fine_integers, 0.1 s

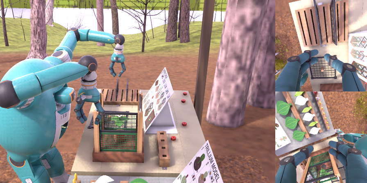R 376 -304 345, 0 0 -100, -99 17 0, 40, tips 0 -29 145, 12 28 146, -12 28 147. L 288 548 219, -6 -1 -100, 100 -3 -6, 15, tips 0 17 146, 12 -15 147, -12 -16 146. Base. Camera 744 -1393 974, -15 90 -40, 99 17 2
37586,-30405,34455,20199,-24016,-18,3965,0,-2874,14528,1152,2799,14637,-1151,2802,14680,28819,54789,21947,-22241,-21608,767,1507,0,1671,14579,1151,-1539,14667,-1152,-1552,14629,0,0,0

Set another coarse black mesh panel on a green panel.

37603,-30416,34459,20195,-24014,-13,3940,0,-2905,14524,1152,2735,14643,-1151,2809,14718,27522,60314,19575,-20715,-23026,731,1485,0,1651,14534,1151,-1489,14660,-1151,-1515,14626,-15,-11,2
